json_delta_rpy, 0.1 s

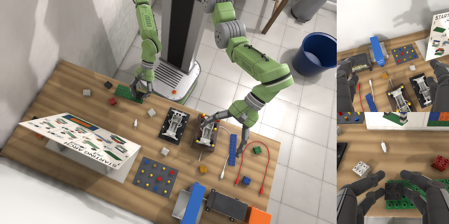R 516 97 54, 69 15 -71, 21 -98 0, 26, tips 18 -21 146, 18 21 146, -18 23 147, -18 -23 147. L 599 512 361, 68 -12 -72, -18 -98 0, 126, tips 18 74 147, 18 -74 147, -18 -74 147, -18 74 147. Base. Camera 861 418 1088, -31 -14 -94, -52 85 5

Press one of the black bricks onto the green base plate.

{"right": {"position": {"x": 0.1, "y": -0.3, "z": -1.3}, "rotation": {"roll": 0.1, "pitch": -0.1, "yaw": -0.2}, "grip": 0.21, "ring": {"ring_x": 0.0, "ring_y": 1.0, "ring_z": 0.3}}}
